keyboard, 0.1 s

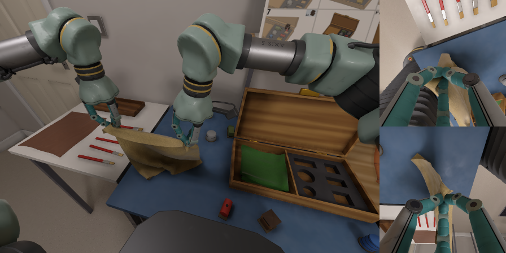R -5 299 302, -13 99 3, -68 -7 -73, 0, tips 0 -6 147, 7 7 147, -4 4 147. L -240 297 368, 0 100 0, 9 0 100, 0, tips 0 6 148, 6 -3 148, -10 -4 147. Base. Head 15 40. Camera 525, 0 65 76, 100 0 0

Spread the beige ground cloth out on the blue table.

R> d3 r6 w4 q1 l1 z14 L> d2 r6 w4 q1 z17
